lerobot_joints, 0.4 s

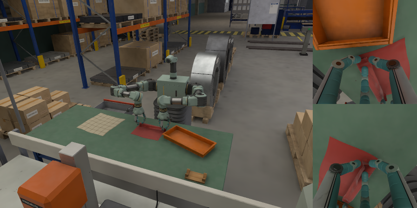R joints 96 42 -89 116 -121 113 46, 440 -181 900, 0 0 -100, -99 16 0, 26, tips 0 -20 147, 17 10 147, -21 12 147. L joints 100 20 -94 104 -115 105 51, 458 40 899, 1 0 -100, 100 1 1, 22, tips 0 19 147, 17 -10 147, -17 -10 146. Torso joints 264. Base. Camera 1850 511 1814, -84 -32 -43, -34 94 -3
{"right_j1.pos": 96.4, "right_j2.pos": 41.9, "right_j3.pos": -88.9, "right_j4.pos": 115.9, "right_j5.pos": -121.1, "right_j6.pos": 113.5, "right_j7.pos": 46.2, "right_grip.pos": 19, "right_thumb_x.pos": 0.0, "right_thumb_y.pos": -19.9, "right_thumb_z.pos": 146.8, "right_index_x.pos": 17.0, "right_index_y.pos": 9.8, "right_index_z.pos": 146.5, "right_middle_x.pos": -20.8, "right_middle_y.pos": 12.4, "right_middle_z.pos": 147.0, "left_j1.pos": 99.9, "left_j2.pos": 20.0, "left_j3.pos": -94.3, "left_j4.pos": 103.7, "left_j5.pos": -115.0, "left_j6.pos": 105.0, "left_j7.pos": 50.8, "left_grip.pos": 16, "left_thumb_x.pos": 0.0, "left_thumb_y.pos": 19.0, "left_thumb_z.pos": 146.5, "left_index_x.pos": 17.0, "left_index_y.pos": -9.6, "left_index_z.pos": 146.8, "left_middle_x.pos": -16.5, "left_middle_y.pos": -9.5, "left_middle_z.pos": 146.4, "t1.pos": 264.5, "forward.pos": 0.0, "left.pos": 0.0, "turn_left.pos": 0.0}

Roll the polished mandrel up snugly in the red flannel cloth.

{"right_j1.pos": 103.8, "right_j2.pos": 44.9, "right_j3.pos": -91.1, "right_j4.pos": 107.2, "right_j5.pos": -117.7, "right_j6.pos": 117.2, "right_j7.pos": 30.8, "right_grip.pos": 53, "right_thumb_x.pos": 0.0, "right_thumb_y.pos": -46.0, "right_thumb_z.pos": 146.8, "right_index_x.pos": 39.5, "right_index_y.pos": 23.0, "right_index_z.pos": 146.6, "right_middle_x.pos": -40.3, "right_middle_y.pos": 22.9, "right_middle_z.pos": 147.1, "left_j1.pos": 100.8, "left_j2.pos": 20.3, "left_j3.pos": -90.0, "left_j4.pos": 110.1, "left_j5.pos": -118.9, "left_j6.pos": 104.4, "left_j7.pos": 65.9, "left_grip.pos": 5, "left_thumb_x.pos": 0.0, "left_thumb_y.pos": 10.7, "left_thumb_z.pos": 146.5, "left_index_x.pos": 8.9, "left_index_y.pos": -4.8, "left_index_z.pos": 147.0, "left_middle_x.pos": -10.3, "left_middle_y.pos": -6.2, "left_middle_z.pos": 146.5, "t1.pos": 264.5, "forward.pos": 0.2, "left.pos": -0.2, "turn_left.pos": 0.0}
